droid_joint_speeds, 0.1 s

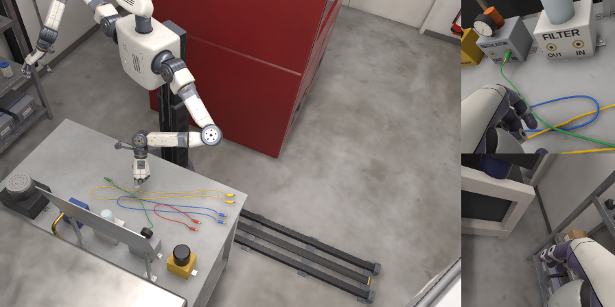R joints 9 112 -37 127 48 -31 78, 420 -435 233, 3 9 -100, 97 -26 0, 96, tips 15 -12 123, 21 106 124, 4 106 125, -13 107 122, -28 104 102. L joints 9 63 -39 125 17 -85 112, 423 346 89, 11 -15 -98, -55 -83 7, 14, tips 17 -27 107, 17 -67 108, 6 -44 74, -10 -40 66, -21 -39 60. Torso joints 852. Base. Camera 993 1303 1681, -50 -38 -78, -69 72 9

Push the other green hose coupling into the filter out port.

[-0.01, -0.01, 0.01, -0.01, 0.01, 0.00, -0.01, 0.00, 0.000, 0.000, 0.000, 0.000, 0.000, 0.000, 0.000, 0.000, 0.000, 0.000, 0.000, 0.000, 0.000, 0.000, 0.000, 0.15, -0.15, -0.27, 0.07, -0.23, 0.35, -0.74, 0.86, 0.000, 0.000, 0.000, 0.000, 0.000, 0.000, 0.000, 0.000, 0.000, 0.000, 0.000, 0.000, 0.000, 0.000, 0.000, 0.000, 0.000, 0.000, 0.00]
